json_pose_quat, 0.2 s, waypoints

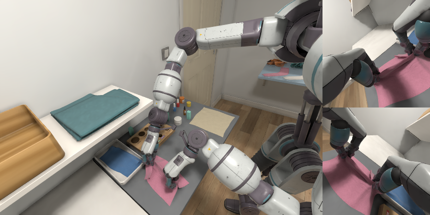R 609 152 54, 4 14 -99, 26 96 14, 0, tips 21 48 154, 31 62 155, 10 61 155. L 472 235 56, 9 12 -99, -57 -81 -15, 0, tips 19 -47 153, 30 -62 155, 5 -61 153. Base. Camera 355 606 755, 28 -78 -57, -96 -27 -9
{"right": {"position": [0.609, 0.152, 0.054], "rotation": [0.010, 0.131, 0.989, 0.070], "gripper": 0.000, "thumb": [0.021, 0.048, 0.154], "index": [0.031, 0.062, 0.155], "middle": [0.010, 0.061, 0.155]}, "left": {"position": [0.472, 0.235, 0.056], "rotation": [0.070, -0.950, 0.304, -0.023], "gripper": 0.000, "thumb": [0.019, -0.047, 0.153], "index": [0.030, -0.062, 0.155], "middle": [0.005, -0.061, 0.153]}, "base": [0.000, 0.000, 0.000]}

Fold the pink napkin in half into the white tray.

{"right": {"position": [0.608, 0.153, 0.069], "rotation": [0.016, 0.145, 0.984, 0.107], "thumb": [0.026, 0.087, 0.134], "index": [0.028, 0.035, 0.141], "middle": [0.007, 0.048, 0.147]}, "left": {"position": [0.470, 0.233, 0.072], "rotation": [0.104, -0.941, 0.320, -0.036], "thumb": [0.027, -0.084, 0.135], "index": [0.028, -0.035, 0.142], "middle": [0.007, -0.050, 0.147]}}
